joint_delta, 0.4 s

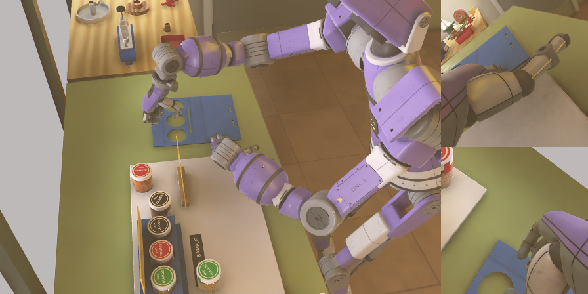R joints 75 29 -37 71 42 -92 21, 585 -235 84, -39 0 -92, 92 -2 -39, 27, tips 16 16 107, 17 71 106, 6 44 75, -10 40 66. L joints 54 7 -50 83 58 -66 -48, 420 -126 -21, 2 -12 -99, 2 99 -12, 72, tips 109 -60 58, 27 -140 101, 3 -153 102, -15 -140 103. Torso joints 456. Base. Camera 584 834 1069, -11 -69 -72, -99 15 1

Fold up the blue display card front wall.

R486510513471478607463503t500500500i499506502m500499499r500500499 L515487482470469477529485i496513511m504501502r498512510 B500500500
